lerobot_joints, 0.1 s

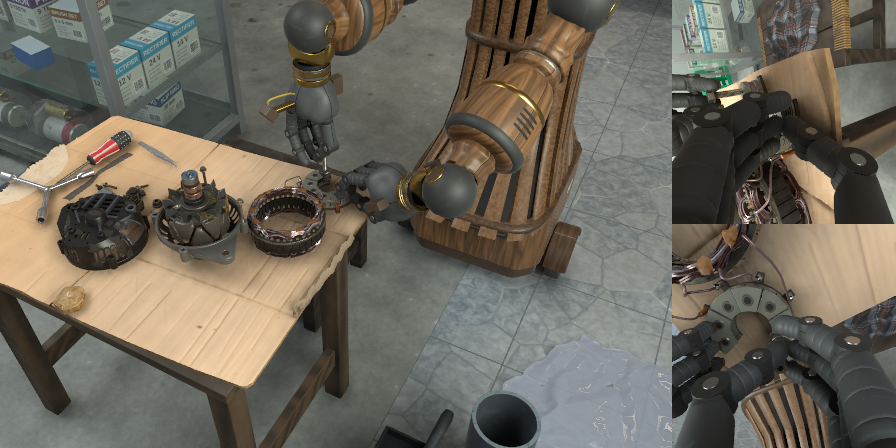R joints 9 -7 95 -7 -104 111, 495 -192 567, 0 0 -100, -36 -93 0, 0, tips 0 -6 143, 23 2 145, 0 10 146, -23 5 147. L joints 36 -14 26 45 -81 -117, 515 -105 525, -29 -78 -55, 20 51 -84, 0, tips 0 7 144, 23 -4 145, 0 -7 146, -23 -9 148. Torso joints 583. Camera 1271 288 1242, -64 -37 -68, -48 88 -2
{"right_j1.pos": 9.0, "right_j2.pos": -7.1, "right_j3.pos": 94.8, "right_j4.pos": -7.3, "right_j5.pos": -104.0, "right_j6.pos": 110.7, "right_grip.pos": 0, "right_thumb_x.pos": 0.0, "right_thumb_y.pos": -5.8, "right_thumb_z.pos": 143.2, "right_index_x.pos": 23.0, "right_index_y.pos": 2.1, "right_index_z.pos": 145.1, "right_middle_x.pos": 0.0, "right_middle_y.pos": 9.6, "right_middle_z.pos": 146.1, "right_ring_x.pos": -23.0, "right_ring_y.pos": 5.0, "right_ring_z.pos": 147.4, "left_j1.pos": 36.4, "left_j2.pos": -13.5, "left_j3.pos": 25.7, "left_j4.pos": 45.1, "left_j5.pos": -81.0, "left_j6.pos": -116.7, "left_grip.pos": 0, "left_thumb_x.pos": 0.0, "left_thumb_y.pos": 7.2, "left_thumb_z.pos": 143.7, "left_index_x.pos": 23.0, "left_index_y.pos": -3.9, "left_index_z.pos": 145.2, "left_middle_x.pos": 0.0, "left_middle_y.pos": -6.5, "left_middle_z.pos": 146.4, "left_ring_x.pos": -23.0, "left_ring_y.pos": -9.2, "left_ring_z.pos": 147.6, "t1.pos": 582.5}

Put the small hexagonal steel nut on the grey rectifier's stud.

{"right_j1.pos": 9.2, "right_j2.pos": -7.3, "right_j3.pos": 94.5, "right_j4.pos": -7.4, "right_j5.pos": -103.9, "right_j6.pos": 135.7, "right_grip.pos": 0, "right_thumb_x.pos": 0.0, "right_thumb_y.pos": -2.3, "right_thumb_z.pos": 141.8, "right_index_x.pos": 23.0, "right_index_y.pos": 0.4, "right_index_z.pos": 144.8, "right_middle_x.pos": 0.0, "right_middle_y.pos": 5.6, "right_middle_z.pos": 145.1, "right_ring_x.pos": -23.0, "right_ring_y.pos": -1.9, "right_ring_z.pos": 144.6, "left_j1.pos": 36.7, "left_j2.pos": -13.7, "left_j3.pos": 24.6, "left_j4.pos": 45.2, "left_j5.pos": -80.6, "left_j6.pos": -117.0, "left_grip.pos": 0, "left_thumb_x.pos": 0.0, "left_thumb_y.pos": 4.3, "left_thumb_z.pos": 142.1, "left_index_x.pos": 23.0, "left_index_y.pos": -4.0, "left_index_z.pos": 145.2, "left_middle_x.pos": 0.0, "left_middle_y.pos": -3.8, "left_middle_z.pos": 145.4, "left_ring_x.pos": -23.0, "left_ring_y.pos": -3.6, "left_ring_z.pos": 145.6, "t1.pos": 582.3}
